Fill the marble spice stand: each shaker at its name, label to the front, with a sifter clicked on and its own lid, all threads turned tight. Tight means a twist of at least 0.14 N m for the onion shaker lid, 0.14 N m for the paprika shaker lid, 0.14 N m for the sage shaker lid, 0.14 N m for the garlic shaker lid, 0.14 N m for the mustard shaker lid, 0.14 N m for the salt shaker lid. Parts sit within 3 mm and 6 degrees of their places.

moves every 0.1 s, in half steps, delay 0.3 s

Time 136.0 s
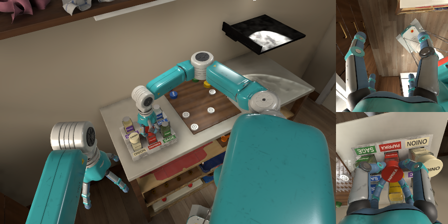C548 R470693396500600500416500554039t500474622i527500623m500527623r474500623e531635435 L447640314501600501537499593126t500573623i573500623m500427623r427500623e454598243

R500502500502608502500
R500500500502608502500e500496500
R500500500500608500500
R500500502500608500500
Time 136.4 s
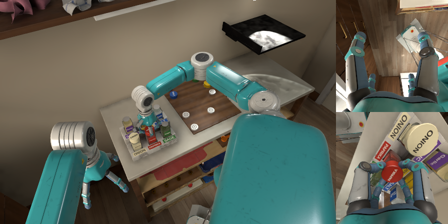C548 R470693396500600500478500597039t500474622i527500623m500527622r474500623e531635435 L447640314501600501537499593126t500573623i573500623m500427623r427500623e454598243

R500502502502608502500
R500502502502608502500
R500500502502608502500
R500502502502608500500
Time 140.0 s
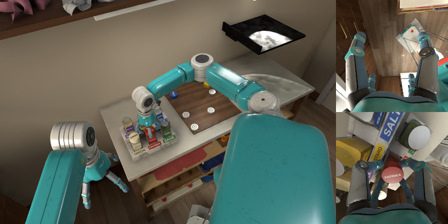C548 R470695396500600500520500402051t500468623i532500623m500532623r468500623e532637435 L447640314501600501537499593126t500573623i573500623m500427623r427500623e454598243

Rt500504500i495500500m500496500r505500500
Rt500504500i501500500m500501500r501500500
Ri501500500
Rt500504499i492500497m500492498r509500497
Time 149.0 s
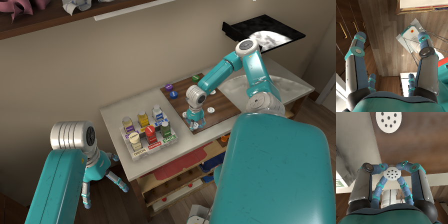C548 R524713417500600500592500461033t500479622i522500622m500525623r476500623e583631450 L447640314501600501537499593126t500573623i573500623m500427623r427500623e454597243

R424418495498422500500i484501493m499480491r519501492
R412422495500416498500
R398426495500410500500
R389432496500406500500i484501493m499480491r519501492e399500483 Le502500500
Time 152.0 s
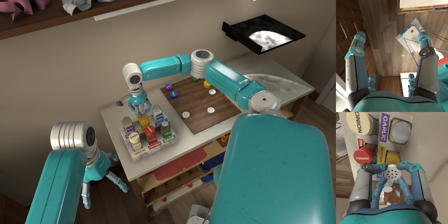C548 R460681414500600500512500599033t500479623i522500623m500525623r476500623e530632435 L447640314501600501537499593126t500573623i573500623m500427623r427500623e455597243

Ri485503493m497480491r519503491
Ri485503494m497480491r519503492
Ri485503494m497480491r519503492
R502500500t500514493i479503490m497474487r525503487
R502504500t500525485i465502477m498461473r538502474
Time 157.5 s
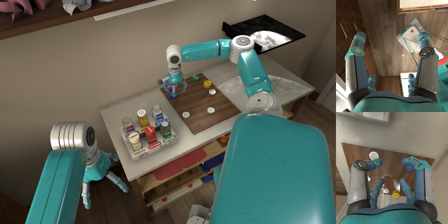C548 R506688457500600500514500599058t500465623i536500623m500536623r464500623e578626449 L447640314501600501537499593126t500573623i573500623m500427623r427500623e455597243

R589536582500502500500
R589534582
R589534580
R584532575
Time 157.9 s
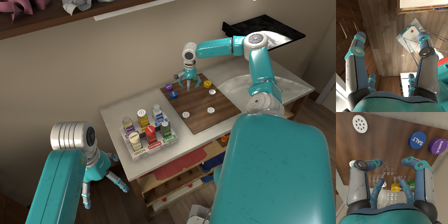C548 R525696475500600499515501599058t500465623i536500623m500536623r464500623e590623448 L447640314501600501537499593126t500573623i573500623m500427623r427500623e455597243

R575528568500502500500
R561524555
R547518541
R530510527
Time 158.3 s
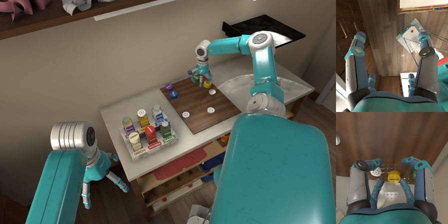C548 R543704491500600499516501599058t500465623i536500623m500536623r464500623e594623447 L447640314501600501537499593126t500573623i573500623m500427623r427500623e455597243

R518504515
R509500507
R504500503
R502498500
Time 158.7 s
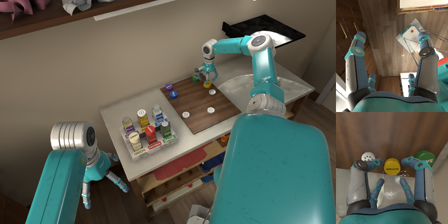C548 R550707498500600499517501599058t500465623i536500623m500536623r464500623e595625447 L447640314501600501537499593126t500573623i573500623m500427623r427500623e455597243

hold
hold
hold
hold
R502512500502500500500
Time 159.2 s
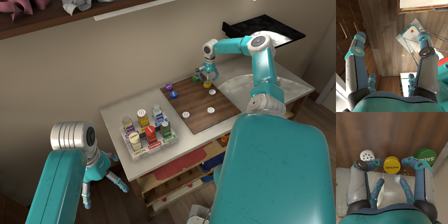C548 R550707498500600499517501599058t500465623i536500623m500536623r464500623e594626447 L447640314501600501537499593126t500573623i573500623m500427623r427500623e455597243

R504526503
R504536503
R504534503
R502524500
R502514500
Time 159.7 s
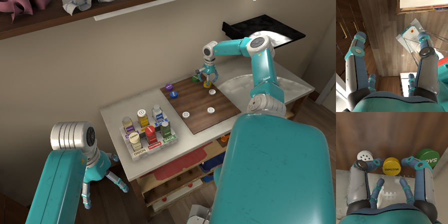C548 R551711499500600500517500599058t500465623i536500623m500536623r464500623e594627448 L447640314501600501537499593126t500573623i573500623m500427623r427500623e455597243

hold
R500500498
R500498498t500504500i496500500m500496500r504500500
Rt500505500i495500500m500495500
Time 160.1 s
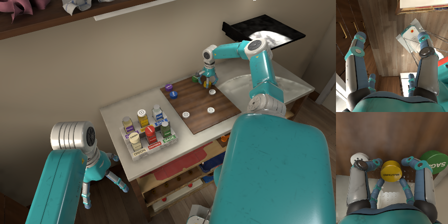C548 R551716499500600500517500599058t500465623i536500623m500536623r464500623e593630448 L447640314501600501537499593126t500573623i573500623m500427623r427500623e455597243

Rt500505500i495500500r504500500
Rt500505500i495500500m500495500r504500500
Rt500505500i495500500m500495500r504500500
Rt500505500i495500500m500495500r504500500
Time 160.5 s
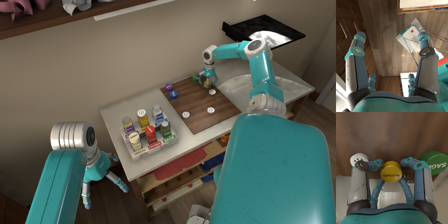C548 R551716499500600500517500599051t500468623i532500623m500533623r467500623e593631448 L447640314501600501537499593126t500573623i573500623m500427623r427500623e455597243

Rt500501500i495500500m500498500r504500500
Rt500501500i499500500m500499500r500500501
Rt500509496i487500495m500486495r512500496
Rt500518492i476500488m500475488r524500489
Rt500524488i468500482m500467482r533500482
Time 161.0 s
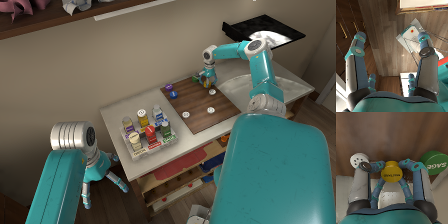C548 R551716499500600500517500599043t500472624i528500624m500529623r470500623e593631448 L447640314501600501537499593126t500573623i573500623m500427623r427500623e455597243

Ri470500483m500468483r531500483
Ri471500484m500469484r531500484
hold
Ri471500485
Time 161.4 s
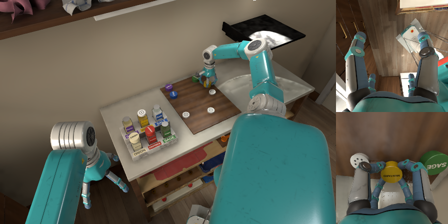C548 R551716499500600500517500599040t500474622i525500622m500527622r472500622e593631448 L447640314501600501537499593126t500573623i573500623m500427623r427500623e455597243

R500494500
R498480498
R493464491
R474446472500492500500
R450436452500482500500
R429436433500466500500
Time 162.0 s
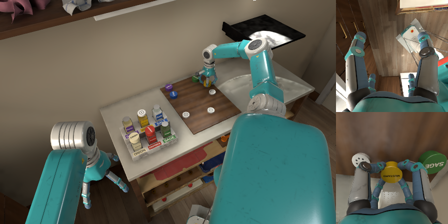C548 R551714499500600500517500599039t500474622i525500622m500527622r472500622e593630448 L447640314501600501537499593126t500573623i573500623m500427623r427500623e455597243

R417444421500452500500
R411448416500444500500e479490503
R410450414498442500500e469496506
R408450414498442500500
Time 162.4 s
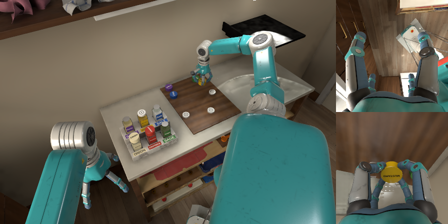C548 R538701487500600500498500600039t500474622i525500622m500527622r472500622e595623447 L447640314501600501537499593126t500573623i573500623m500427623r427500623e455597243

R407450416500442500500
R408452414500442500500
R408452414498442500500t500522490m499469484
R408454414498442500500m499469484
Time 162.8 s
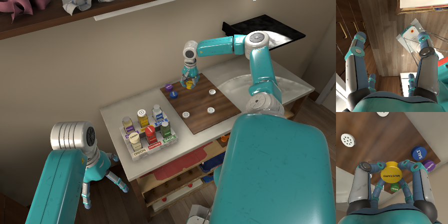C548 R519691469500600500456500590039t500474622i525500622m500527622r472500622e589622448 L447640314500600501537499593126t500573623i573500623m500427623r427500623e455597243

R408456414500442500500i472500485m498469484r531500483
R408458414500442500500m498469484
R406458413500444500500m498469484
R406462411500444500500m498469484e395500474
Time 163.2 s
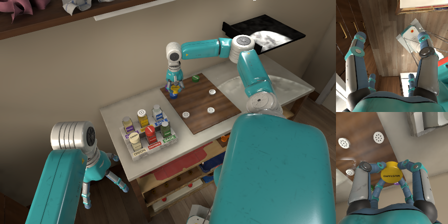C548 R499681450500600500422500563039t500474622i525500622m500527622r472500622e574626449 L447640314500600501537499593126t500573623i573500623m500427623r427500623e455597243

R408466412500444500500m498469484
R417474421500450500500m498469484
R425486430500458502500m498469484
R440500443500472502500m498469484
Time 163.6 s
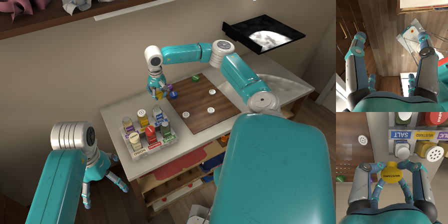C548 R478673431500600500403500525039t500474622i525500622m500527622r472500622e552628446 L447640314500600501537499593126t500573623i573500623m500427623r427500623e455597243

R454510455500484500500m498469484
R474516474500492500500m498469484
R490516488m498469484
R499510496m498469484
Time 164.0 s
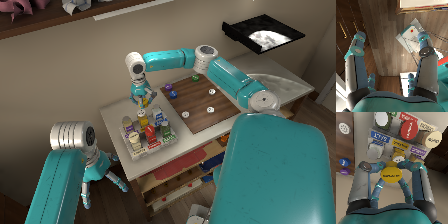C548 R463672417500600500400500498039t500474622i525500622m500527622r472500622e534629437 L447640314500600501537499593126t500573623i573500623m500427623r427500623e455597243

R500504498m498469484r532500483
Rm497469484
Rm497469484
Rm497469484
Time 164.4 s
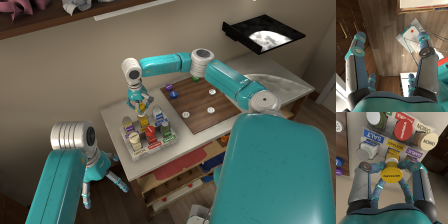C548 R460675414500600500400500496039t500474622i525500622m500527622r472500622e530630434 L447640314501600501537499593126t500573623i573500623m500427623r427500623e455597243

Rm497469484
Rm497469484
Rm497469484
Rm497469484
Rm497469484
R502498498m497469484
R502500498m497469484
R502504498m497469484
R502506500m497469484
R502508500m496469484
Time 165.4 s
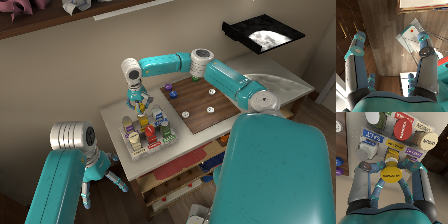C548 R460675414500600500400500496039t500474622i525500622m500527622r472500622e530631434 L447640314501600501537499593126t500573623i573500623m500427623r427500623e455597243

R502508498m496469484
R502508498i472500486m496469484
R502508498m496469484
R502508500m496469484
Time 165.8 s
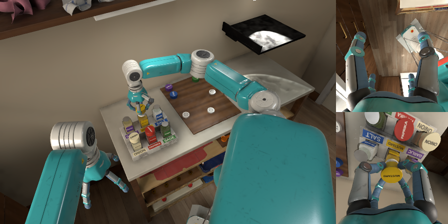C548 R460677415500600500400500496039t500474622i525500622m500527622r472500622e530632435 L447640314501600501537499593126t500573623i573500623m500427623r427500623e455597243

R502508500m496469484
R502508498m496469484r532500482
R502508498m496469484
R502508498m496469484
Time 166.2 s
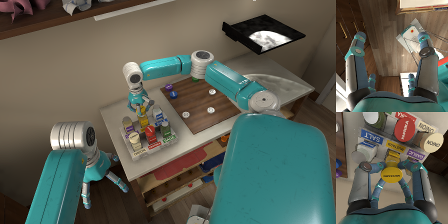C548 R460680415500600500400500496039t500474622i525500622m500527622r472500622e530633435 L447640314501600501537499593126t500573623i573500623m500427623r427500623e455597243

R500508500m496469484
R500508500m496469484
R502508500m496469484
R502506498m496469484
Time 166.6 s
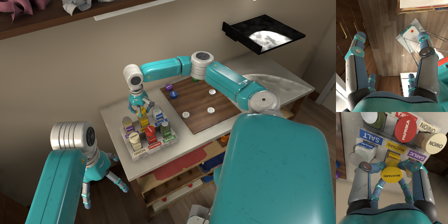C548 R460682414500600500400500496039t500474623i525500622m500527622r472500622e530634435 L447640314501600501537499593126t500573623i573500623m500427623r427500623e455597243

R502502498m496469484
Rm496469484
R502502500m496469484
Rm496469484
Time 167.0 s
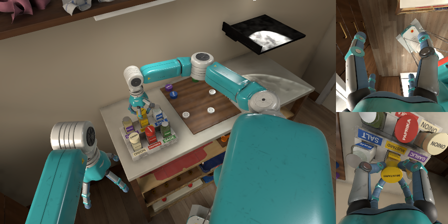C548 R460684414500600500400500496039t500474623i525500622m500527622r472500622e531635435 L447640314500600501537499593126t500573623i573500623m500427623r427500623e455597243

Rm496469484
R502502498500504500500m496469484
R500502500500524500500m496469484
R500502500500548500500m496469484
